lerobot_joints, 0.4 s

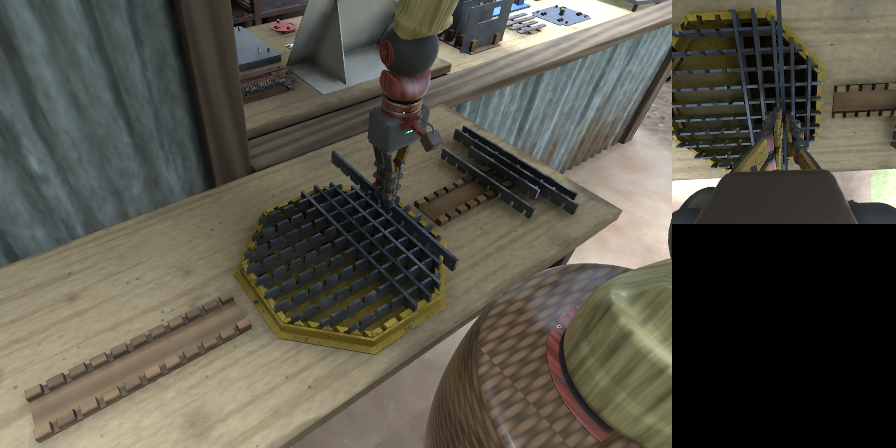R joints 5 23 25 111 -3 20 -7, 513 -48 127, 2 -2 -100, 9 -100 2, 5. Torso joints 382. Base. Camera 13 376 662, 61 -38 -69, -50 -86 3
{"j1.pos": 5.1, "j2.pos": 23.5, "j3.pos": 24.6, "j4.pos": 110.6, "j5.pos": -3.2, "j6.pos": 19.6, "j7.pos": -7.3, "grip.pos": 4, "t1.pos": 382.5, "forward.pos": 0.0, "left.pos": 0.0, "turn_left.pos": 0.0}

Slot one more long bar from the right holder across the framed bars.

{"j1.pos": -6.1, "j2.pos": 23.6, "j3.pos": 26.0, "j4.pos": 110.7, "j5.pos": -3.0, "j6.pos": 18.4, "j7.pos": 3.7, "grip.pos": 0, "t1.pos": 382.5, "forward.pos": -0.1, "left.pos": 0.0, "turn_left.pos": 0.0}
